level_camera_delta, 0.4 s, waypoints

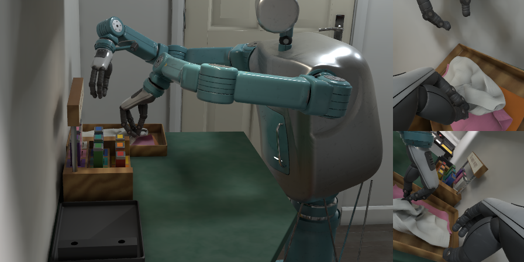R -277 484 1753, -2 99 -14, -21 -14 -97, 33, tips 15 23 125, 21 70 125, 4 71 125. L -160 568 1642, 5 100 0, 100 -5 -1, 0, tips 13 -40 125, 21 -48 125, 5 -49 126. Base. Camera 1416, 1 32 95, 100 -4 0

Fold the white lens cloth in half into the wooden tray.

R500500500500500500501t501499500i500500500m500500500 L498485499500505496501t506471487i498517492m500511494
